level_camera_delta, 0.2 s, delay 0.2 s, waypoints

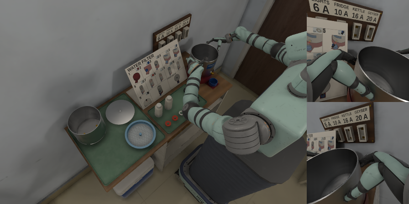R 396 885 1026, -56 57 -59, -70 4 71, 80, tips 6 -7 103, 16 88 104, 4 83 105. L 281 884 910, 60 58 56, 70 -4 -71, 81, tips 10 10 103, 15 -90 104, 2 -84 106. Base. Camera 1870, 0 83 55, 100 0 0

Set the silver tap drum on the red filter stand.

R501499500500500500487t507508502i502493503m500501500 L498499498501500500490t504496502i502502501m500501500 B500499500
